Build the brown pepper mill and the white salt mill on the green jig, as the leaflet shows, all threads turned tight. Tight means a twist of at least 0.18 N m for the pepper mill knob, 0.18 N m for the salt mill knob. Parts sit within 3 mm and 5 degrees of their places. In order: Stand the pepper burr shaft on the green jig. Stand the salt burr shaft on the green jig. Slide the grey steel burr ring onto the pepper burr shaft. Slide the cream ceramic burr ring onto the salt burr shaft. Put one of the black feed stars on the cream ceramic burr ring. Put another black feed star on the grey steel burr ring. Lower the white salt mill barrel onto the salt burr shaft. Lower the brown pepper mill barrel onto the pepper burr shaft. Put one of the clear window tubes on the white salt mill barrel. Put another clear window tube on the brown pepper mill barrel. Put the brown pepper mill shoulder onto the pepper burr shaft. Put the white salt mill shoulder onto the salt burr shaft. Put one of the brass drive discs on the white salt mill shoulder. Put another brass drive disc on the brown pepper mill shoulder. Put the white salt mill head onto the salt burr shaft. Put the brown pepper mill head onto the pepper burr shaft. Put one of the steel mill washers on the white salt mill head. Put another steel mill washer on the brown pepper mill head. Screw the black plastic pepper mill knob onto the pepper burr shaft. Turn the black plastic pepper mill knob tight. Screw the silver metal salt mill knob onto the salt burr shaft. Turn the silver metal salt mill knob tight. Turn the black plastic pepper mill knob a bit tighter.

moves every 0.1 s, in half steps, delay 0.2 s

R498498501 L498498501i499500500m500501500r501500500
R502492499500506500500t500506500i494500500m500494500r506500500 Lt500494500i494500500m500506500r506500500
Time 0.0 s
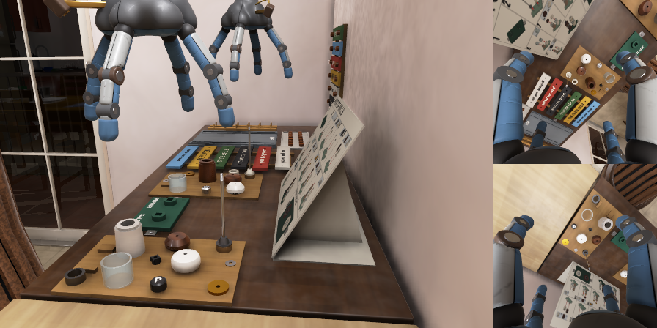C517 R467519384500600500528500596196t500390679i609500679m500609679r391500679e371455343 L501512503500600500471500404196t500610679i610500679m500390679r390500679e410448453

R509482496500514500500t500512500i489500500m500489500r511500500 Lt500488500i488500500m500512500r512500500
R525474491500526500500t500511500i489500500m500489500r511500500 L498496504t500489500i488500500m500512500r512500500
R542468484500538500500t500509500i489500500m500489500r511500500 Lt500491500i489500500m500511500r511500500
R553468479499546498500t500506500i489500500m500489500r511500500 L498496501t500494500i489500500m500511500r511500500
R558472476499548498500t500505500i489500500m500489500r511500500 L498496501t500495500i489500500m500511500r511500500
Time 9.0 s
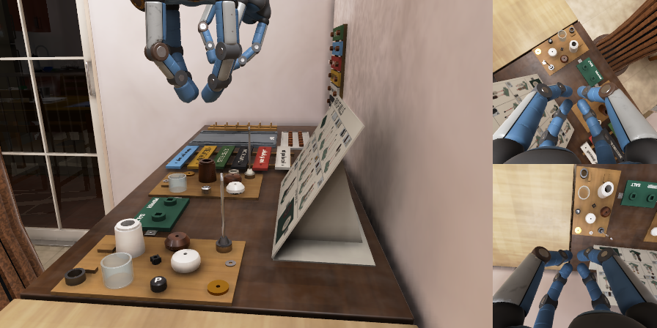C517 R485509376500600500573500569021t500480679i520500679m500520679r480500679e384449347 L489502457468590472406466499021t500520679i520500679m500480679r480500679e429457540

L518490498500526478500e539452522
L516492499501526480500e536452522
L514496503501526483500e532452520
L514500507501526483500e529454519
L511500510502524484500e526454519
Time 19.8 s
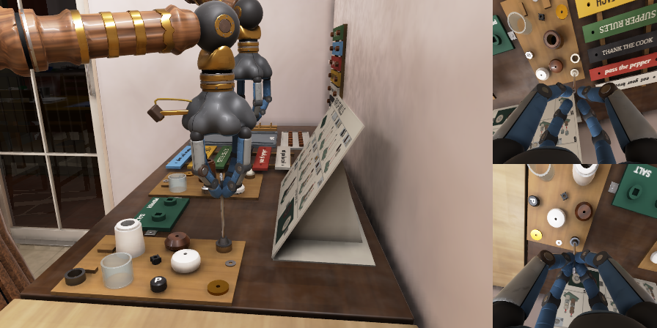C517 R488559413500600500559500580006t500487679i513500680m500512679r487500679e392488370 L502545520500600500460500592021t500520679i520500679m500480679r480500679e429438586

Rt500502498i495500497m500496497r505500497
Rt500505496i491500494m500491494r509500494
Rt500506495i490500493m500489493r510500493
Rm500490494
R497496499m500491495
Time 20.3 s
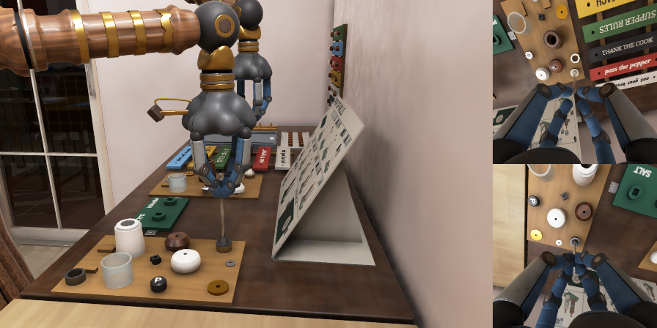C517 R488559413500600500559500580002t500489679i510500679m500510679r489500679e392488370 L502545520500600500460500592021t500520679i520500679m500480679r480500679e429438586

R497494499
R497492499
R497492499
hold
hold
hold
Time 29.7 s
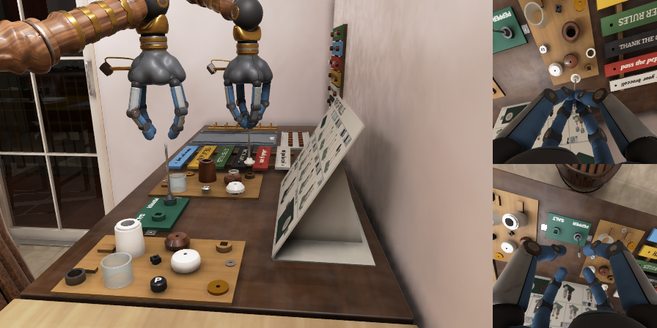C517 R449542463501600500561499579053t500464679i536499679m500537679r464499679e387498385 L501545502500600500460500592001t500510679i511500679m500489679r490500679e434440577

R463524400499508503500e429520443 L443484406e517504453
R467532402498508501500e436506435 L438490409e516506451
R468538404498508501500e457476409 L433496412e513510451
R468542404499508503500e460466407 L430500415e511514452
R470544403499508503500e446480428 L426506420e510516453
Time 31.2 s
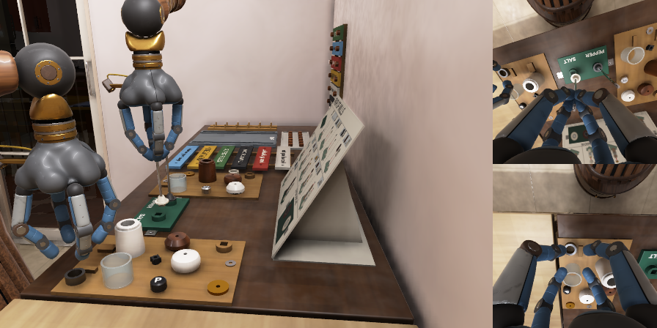C517 R426576389500600500577499564053t500464679i536499679m500537679r464499679e336494338 L450551446500600500460500592001t500510679i511500679m500489679r490500679e440449546

R497504499
hold
R498498501
hold
hold
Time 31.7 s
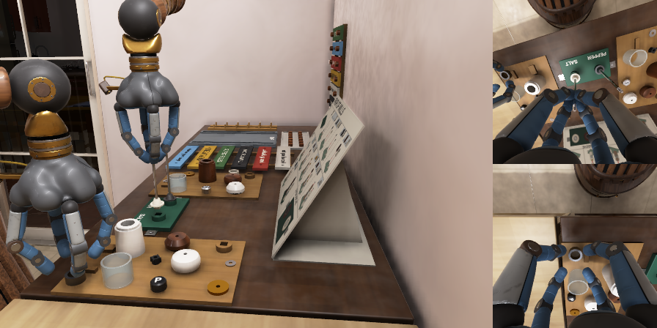C517 R425580387500600500578499563053t500464679i536499679m500537679r464499679e333495339 L448552446500600500460500592001t500510679i511500679m500489679r490500679e440450545

hold
hold
hold
R501498504 L501498504
hold
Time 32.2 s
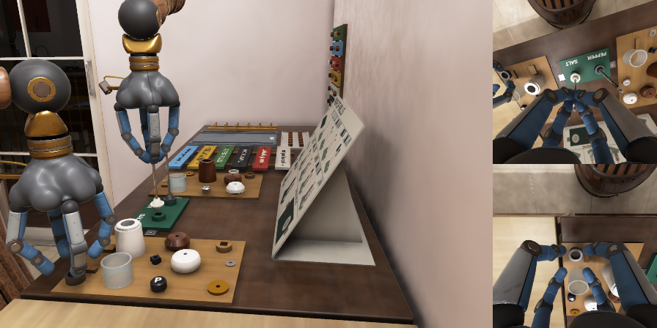C517 R425580387501600500578499563053t500464679i536499679m500537679r464499679e333495339 L448552446500600500460500592001t500510679i511500679m500489679r490500679e440450545

R498498504
hold
hold
R499498503 L497504502
L497508499
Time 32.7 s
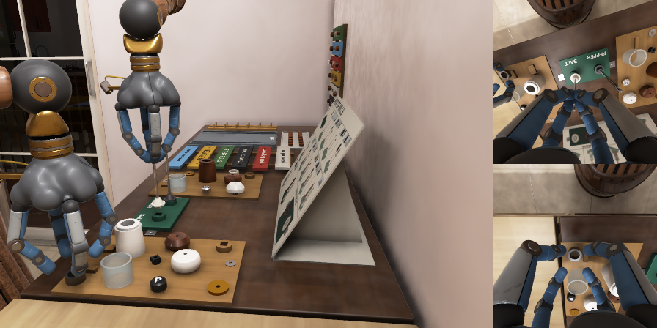C517 R425580388501600500578499563053t500464679i536499679m500537679r464499679e333496339 L449552446500600500460500592001t500510679i511500679m500489679r490500679e440450546

L499510498
L499510498
hold
hold
hold
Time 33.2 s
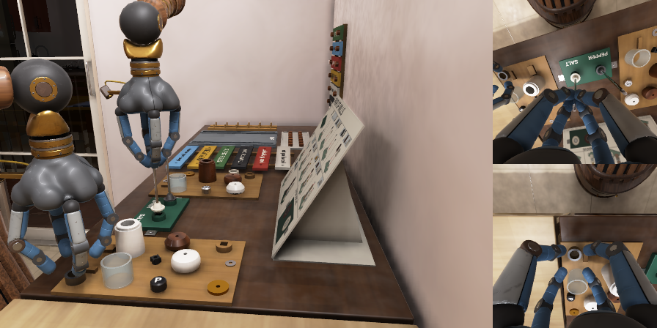C517 R426580388500600500578499563053t500464679i536499679m500537679r464499679e334496339 L448555446500600500460500592001t500510679i511500679m500489679r490500679e439452545

hold
hold
hold
hold
Rt500497500i497501500m500502500r503501500
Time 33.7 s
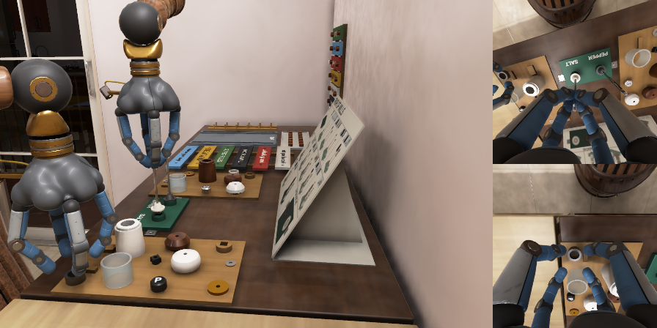C517 R426580388501600500578499563053t500464679i536499679m500537679r464499679e334496339 L448555446500600500460500592001t500510679i511500679m500489679r490500679e439452545

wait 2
Rt500497499i498500499m500502499r502500499
hold
Rt500497500m500502500
Rt500495500m500502499
Rt500495501m500502500
Rt500495501m500502500
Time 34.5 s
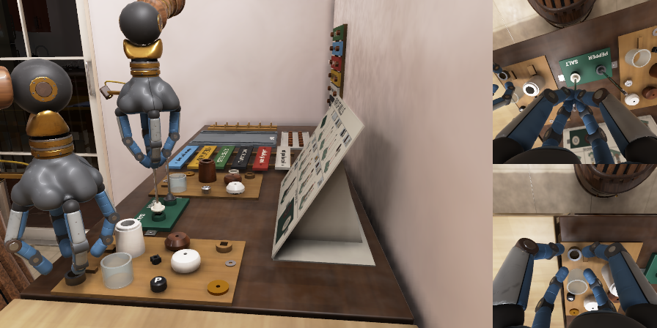C517 R426580388501600500578499563061t500459678i532500679m500540678r467500679e334496339 L448555446500600500460500592001t500510679i511500679m500489679r490500679e439452545

Rt500495500m500503500 Li492501496r509499496
Rt500496500m500503500
Rm500503500
Rm500504500 L497500502
R498506501 L498506501
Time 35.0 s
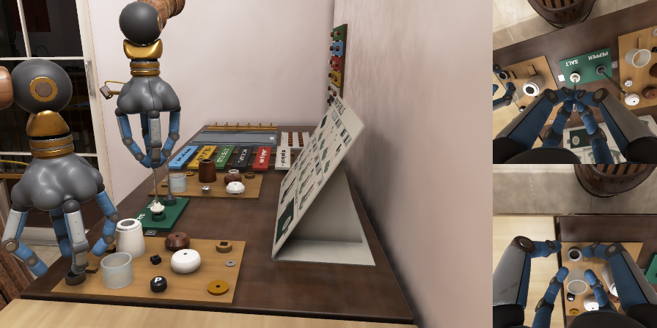C517 R426580388501600500578499563073t500451679i532500678m500543678r468500679e334496339 L448555446500600500460500592001t500510679i511500679m500489679r490500679e439452545

R498512501m500504500 L498512501
R498516501m500504501 L498514501
R499516503 L498512501
R499516503 L497506502
R497516502 L497502502
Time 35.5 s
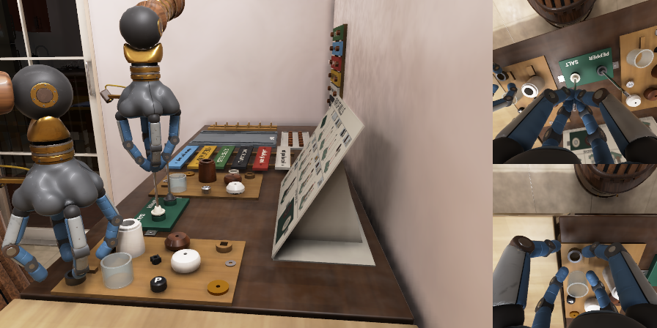C517 R426583388500600500578500563078t500450679i532500678m500548678r468500679e334496340 L449557445500600500460500592001t500510679i511501679m500489679r490500680e439453544

R497514502
R498510501
R498508501
R499506503
hold
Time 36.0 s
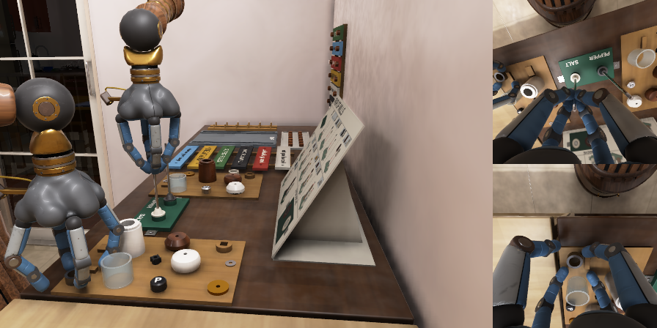C517 R426587388500600500578499563080t500450679i532500678m500549679r468500679e334497341 L448558445500600500460500592001t500510679i511501679m500490679r490500680e438454544

R498502501 Li492499495r509499494
Rm500502500r501500500
Ri499500500m500503501r502500500
Ri498500500m500504501
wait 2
Ri500500501r500500501
hold
Ri501500501m500503501r499500501
hold
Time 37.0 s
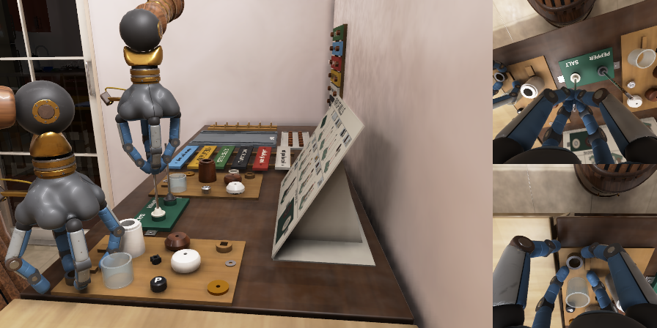C517 R426588388501600500578499563081t500450679i530500679m500550679r470500679e334497341 L448558445500600500460500592001t500510678i511500679m500490679r490500679e438454544

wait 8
R498500501m500499500
Rm500498500 Li493500497m500511494r509500495
Rm500497500r500500501
Ri500500501
Ri499500500
Rm500501500
Ri498500500m500502500r502500500
Ri498500500
Ri498500500r502500500
Ri498501500
Ri498501500
Ri498501500
Ri498500500r501500500
Ri498500500
hold
hold
hold
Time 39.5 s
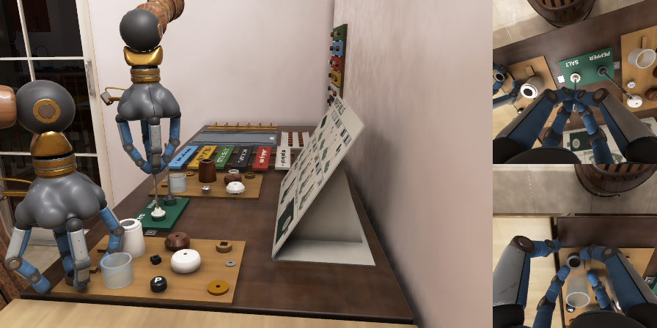C517 R426588388501600500578499563080t500450679i525500679m500550679r472500679e334497341 L448558445500600500460500592001t500510678i511500679m500490679r490500679e438454544

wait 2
Li492499496
hold
Lt500497498i496500497m500506496r505500497
L497500502t500499500i499500500m500501500r501500500
L497498502t500501500i501500500m500499500r499500500
Lt500501500i502500500m500498500r498500500
L499498503t500502499i502500499m500498499r498500499
L499496503t500503500i503500500m500497500r497500500
R498494501 Lt500508500i508500500m500492500r493500500
R498482501 L497496502t500513500i513500500m500488500r488500500
R501462504i498500500 L497494502t500514500i514500500m500486500r486500500
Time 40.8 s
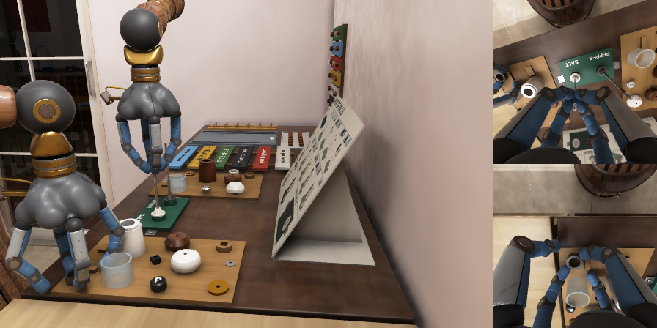C517 R426588388501600500578499563080t500450679i525500679m500550679r473500679e334497341 L449558445500600500460500592009t500514679i514500679m500486679r486500679e438454544

R499436510
R501414516i497500500 L498490501
R504404521 L499474503
R506400527 L499454503e509474503
R509402535 L499436503e513462506
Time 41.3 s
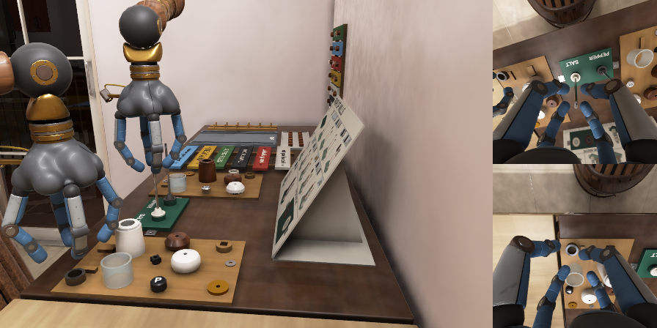C517 R426572390501600500578499563080t500450679i523500679m500550679r473500679e334495339 L448556445500600500460500592038t500529679i529500679m500471679r472500679e439453544

R512406544 L504432514500502500500
R516412557e568488505 L515448538500506500500
R518420567e597460487 L529468562500508500500
R521430579e618434475 L538488580500508500500
R525442586e630420484 L544506589501510502500
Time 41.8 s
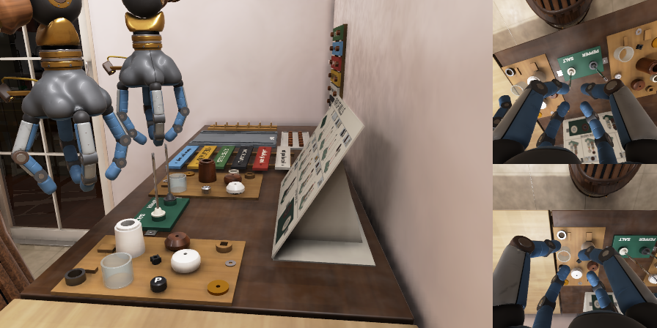C517 R430546401501600500578499563080t500450679i522500679m500550679r473500679e345492338 L451541450500600500463501593039t500529679i529500679m500471679r471500679e441444550

R528456594e625434509 L542518590501510502500
R529470598e604470542 L541524588500510500500
R528484601e585498564 L541528588500510500500
R526496602e574506573 L541532588500510500500
R527506599e568508578 L540534586502508499500
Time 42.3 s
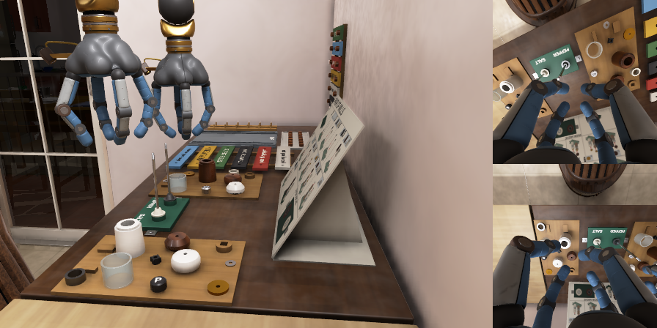C517 R438534425500600499578500563080t500450679i522500679m500550679r473500679e377477339 L463545474500600500471500596039t500529679i529500679m500471679r471500679e437441568

R529514598e562508579 L540538584501508497500
R528522597e555506581 L541540581499510498500
R528528594e549506578 L538542580500510500500
R527534588e542506578 L538544580502510499500
R522534574e532504567 L539546577502510499500
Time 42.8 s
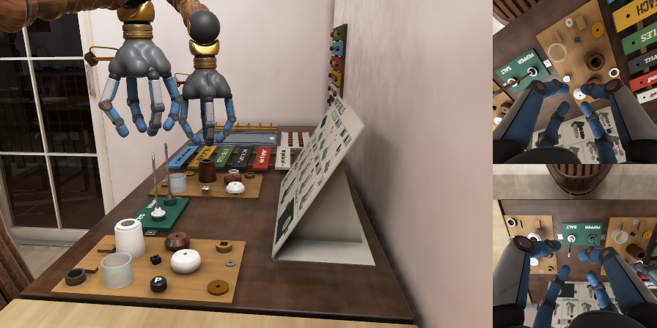C517 R446538453500600499578501563080t500450679i522500679m500550679r473500679e395478360 L475555498500600499480501598039t500529679i529500679m500471679r471500679e431442581

R515526552 L538548576502510499500
R507518529 L534552571499508498500
R504508509 L531554566499508498500e488528500
L525550553501508497500
L514540532502506499500
